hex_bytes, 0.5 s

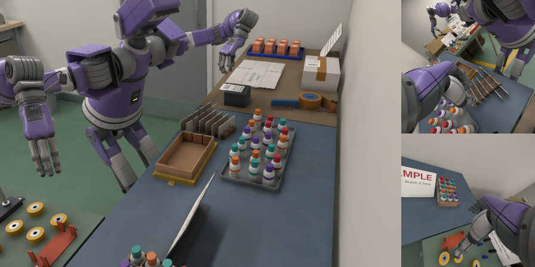R -378 467 647, 0 100 0, 40 0 -92, 96, tips 15 -12 123, 21 106 124, 4 106 125, -13 107 122. L 105 494 1299, 1 100 0, 71 0 70, 22, tips 15 -29 124, 24 -65 126, 6 -65 126, -10 -40 66. Base. Camera 741, -1 53 85, 100 2 0

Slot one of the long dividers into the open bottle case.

7F77F88018008008000008008008008008008008008008008008008008B36CC917803806C82C3E800800800800800800800800800800800800800800800
